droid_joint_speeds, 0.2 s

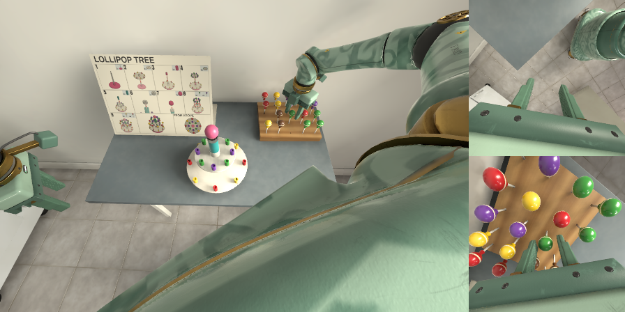R joints 81 71 -112 80 -106 66 -108, 410 -517 91, 0 0 -100, -99 -17 0, 38. L joints 102 47 -111 111 116 -88 -1, 432 219 233, 0 0 -100, -100 -2 0, 48. Torso joints 400. Base. Head -33 60. Camera 102 -37 640, 42 -28 -86, -55 -83 0

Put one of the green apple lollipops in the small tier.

[-0.01, 0.00, 0.00, 0.01, 0.00, 0.00, 0.01, 1.00, 0.00, 0.00, 0.00, 0.00, 0.00, 0.00, 0.00, 0.56, 0.000, 0.000, 0.000, 0.00, 0.00, 0.00]
